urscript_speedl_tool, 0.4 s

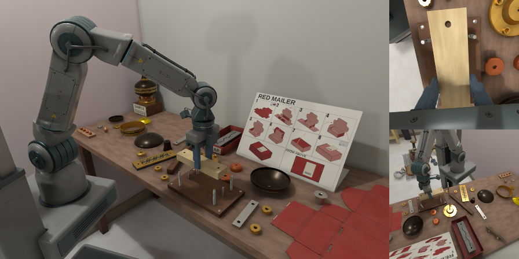R 16 415 683, -1 100 0, 68 1 74, 47. Base. Camera 528, -1 40 92, 100 3 0

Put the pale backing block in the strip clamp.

speedl(in_tool([-0.037, -0.005, 0.058, 0.00, 0.01, -0.01]), a=5)
rq_move(170)
set_base([0.000, 0.000, 0.000])
